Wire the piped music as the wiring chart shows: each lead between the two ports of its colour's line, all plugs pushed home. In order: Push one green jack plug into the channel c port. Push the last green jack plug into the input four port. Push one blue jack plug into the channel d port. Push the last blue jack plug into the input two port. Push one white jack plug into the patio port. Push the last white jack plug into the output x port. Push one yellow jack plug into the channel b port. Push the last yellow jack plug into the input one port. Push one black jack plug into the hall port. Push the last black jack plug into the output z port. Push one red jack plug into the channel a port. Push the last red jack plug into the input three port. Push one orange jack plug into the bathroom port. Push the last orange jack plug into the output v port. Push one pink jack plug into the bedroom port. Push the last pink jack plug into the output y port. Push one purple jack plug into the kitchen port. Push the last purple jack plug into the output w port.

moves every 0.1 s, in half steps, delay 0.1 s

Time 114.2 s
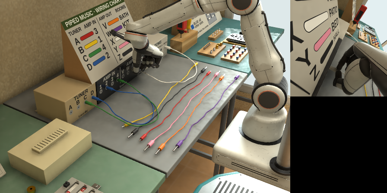C532 R496687612485598509552500585000t524553655i527577657m509562594r486559582l469558575e580580542

R520466478500496500500t500495500i499507500m500500502r500499502l501500502
R516466450498482501500t501492500i499510500m500501505r500499503
R507478420497468502500t501495500m500500508l500499502
R496490399496458500500t500498500m500499508r500499503l500499502
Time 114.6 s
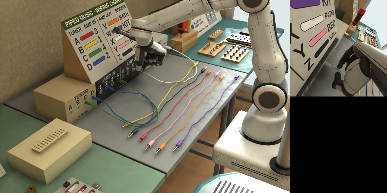C532 R499681604484598507544501590006t524547655i526586657m509563598r486558585l469558577e587577539

R491498388494452501500i499500499l501497505
R489504384492448503500m500500503r500500503
R489506387491450501500r500500503l501499504
R489508387493450500500r499500503
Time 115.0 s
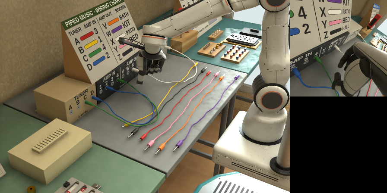C532 R497681579482598497510504599007t524546655i525587657m509561604r487557589l470555582e601573532

R486510386493448500500r499500503l500500502
R486512386490448499500r500500503l500501502
R486512391490452499500r500500503
R488512401492456498500
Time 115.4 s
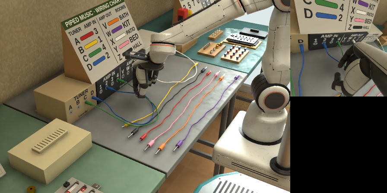C532 R494684554486598487473509596007t524546655i525587656m509562605r486557593l470555585e609573530

R488512413492460498500
R490512424493466500500
R492512434493470500500
R495518454494478499500
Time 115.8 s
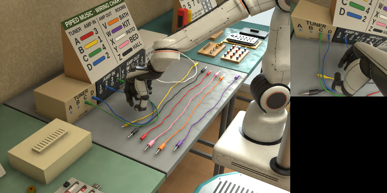C532 R492687534493598481446512583007t524546655i525587656m509562605r486557594l470556585e610573530

R496522474496488500500
R498514489
hold
hold
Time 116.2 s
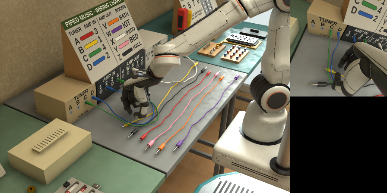C532 R491690530494598479441514580007t524546655i525587656m509562605r486557594l470556585e608573530

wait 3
R501500502
hold
hold
R501498502
hold
hold
R485504488500496500500
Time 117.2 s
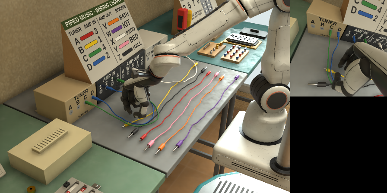C532 R491690531494597478441514580007t524546655i525587656m509562605r486557594l470556585e608573530

R470508474502494499500
R456512464503492501500
R452514461501492502500
R461520468501492502500
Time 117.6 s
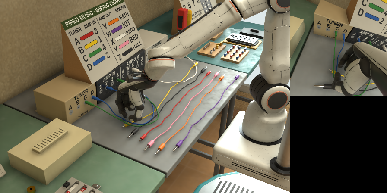C532 R485692526495598479438513578007t524546655i525587656m509562605r486557594l470556585e602573529

R474524476
R487526487499498503500
R499522498
R516512514
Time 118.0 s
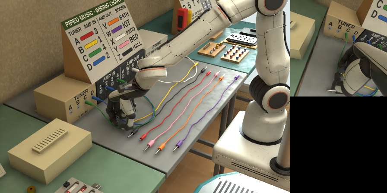C532 R479697520496598480435513575007t524546655i525587656m509562605r486557594l470556585e593575527

R528506523
R537506529
R538506531i500501502
R535508525
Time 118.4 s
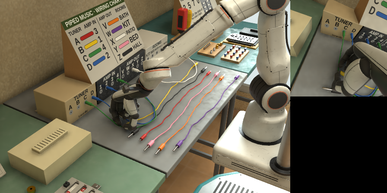C532 R483698525494598480435512575007t524546655i525588656m509562605r486557594l470556585e598574528

R528510518t500503500i499501501
R521512511t500505500i499500500
hold
Rt500503500i499500500
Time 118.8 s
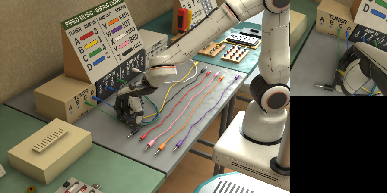C532 R486698528494598480435511575005t524550655i525591656m509562605r486557594l470556585e600573529

Rt500502500
Rt500502500i499500501
Rt500502500i499501501
Rt500502500
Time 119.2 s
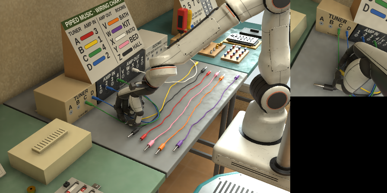C532 R486698528494598480435511575003t524552655i525592656m509562605r486557594l470556585e600574529

Rt500502500
Rt500502500i499501501
Rt500502500
hold
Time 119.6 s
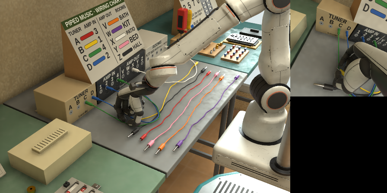C532 R486698528494598480435511575001t524555655i525593655m509562605r486557594l470556585e600574529

Rt500502500i499501502
hold
Ri499501501
Rt500502500
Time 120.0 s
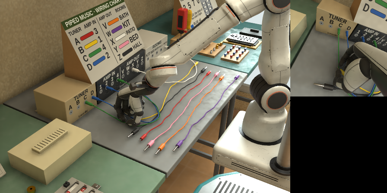C532 R486698528494598480435511575000t524557655i525593655m509562605r486557594l470556585e600574529

hold
Rt500502500i499502502
Rt500502500
Rt500503500
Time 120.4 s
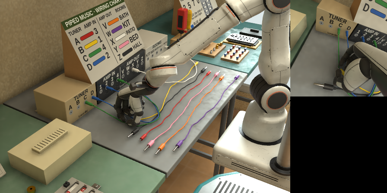C532 R487698528494598480435511575000t525559655i525594655m509562605r486557594l470556585e600574529

hold
Rt500503499
Rt500504499
Rt500500499i500500501
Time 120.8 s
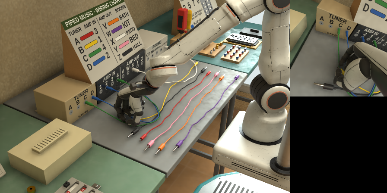C532 R487698528494598480435511575000t525561655i524595655m509562605r486557594l470556585e600573529

Rt500502498i500496500m500500497r500501497l501500497
Rt501505497i501493499m500499495r500500496l501500496
Rt501505497m500500495r500500496l501501496
Rm500500495r500500496l501501496
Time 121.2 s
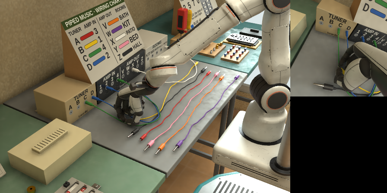C532 R486698528494598480435511575000t525565652i525593655m509561601r486557590l470556582e600574529

Rm500500496r500500496
Rm500500496r500501496l500501497
R503498501500500500500m500500496r500501496l500501497
Rm500500496r500501496l500501497
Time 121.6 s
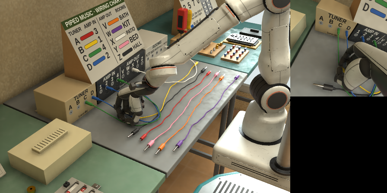C532 R486698528494598480435511575000t526566651i525593655m509562596r486557586l470557578e600574529

Rt500502500i500497500m500500496r500501496l500501497
Rt500503500i500497500m500501497l500501497
Rm500501497r499502498
R501500502t500503499i500497499m500502498r499501499l500501498
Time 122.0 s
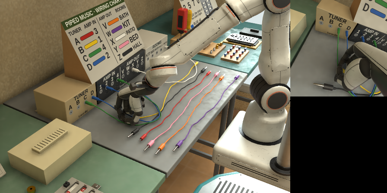C532 R487698528494598480435511575000t526568651i525588655m509562591r486558581l469559574e600574529

Rt499499500i500497499m500501501r499501501l500500501
Rt499490502i500498501m500499508r500497504l501499502
Rt499481503i500499502m500501511r500500508l501498506
Rt500482503m500499512r500499507l501497509
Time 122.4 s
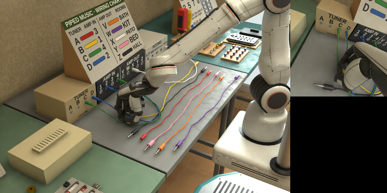C532 R487698528494598480435511575000t525561653i525586655m509562595r486557583l469558575e600574529

Rt500489501i500501501
Rm500499505r500500503l501498504
Rr500500503l500500502
Ri499502501r500500503l500500502
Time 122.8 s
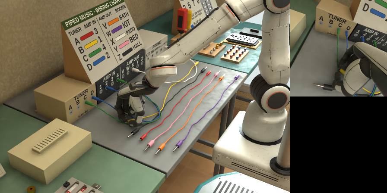C532 R487698528494598480435511575006t525547655i526586656m509562605r486558590l470555583e600574529

R501498502r500500503
R501496502
R501484502l501500500
R503470501
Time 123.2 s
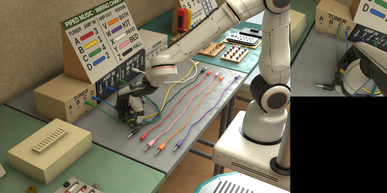C532 R487698528494598480435511575007t525546655i525587656m509562606r486557593l469556585e601573529

R509466511502506503500
R520470525506514506500i500499500
R526480531509518506500
R525490529510518505500
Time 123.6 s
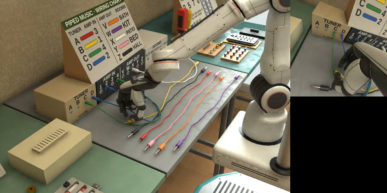C532 R488692531491598482438508578007t525546655i525588657m509562606r486558594l470556585e606573529

R520496525509516504500
R515496521508512505500
R510496513504508502500
hold
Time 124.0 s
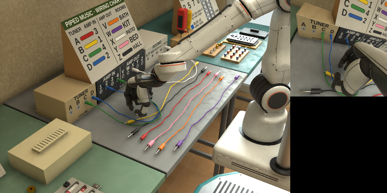C532 R493690537485598491448500586007t525546655i525587657m509562606r486558594l470556585e611573530

R501500502
hold
hold
hold
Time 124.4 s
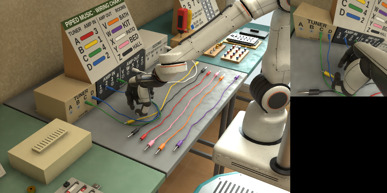C532 R493690537485598491449500586007t525546655i525587657m509562606r486558594l470556585e610573530

R499502498500492500500
R494504494500482500500
R492504491501472502500
R488504489501466502500
